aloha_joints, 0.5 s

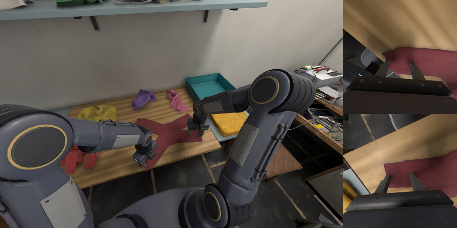R joints 4 24 -5 113 -26 43 27, 408 -275 796, 0 0 -100, 27 96 0, 56. L joints -46 37 -13 118 -14 38 88, 334 17 796, 0 0 -100, 65 -76 0, 56. Torso joints 409. Base. Camera 49 -23 1423, 65 -19 -73, -28 -96 0
[-0.809, 0.639, -0.232, 2.064, -0.245, 0.667, 1.529, 0.51, 0.067, 0.417, -0.087, 1.972, -0.462, 0.756, 0.471, 0.51, 0.409, 0.000, 0.000, 0.000]

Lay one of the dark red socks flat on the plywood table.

[-0.806, 0.652, -0.232, 2.064, -0.245, 0.655, 1.529, 0.51, 0.069, 0.429, -0.089, 1.971, -0.465, 0.745, 0.473, 0.51, 0.409, 0.000, 0.000, 0.000]
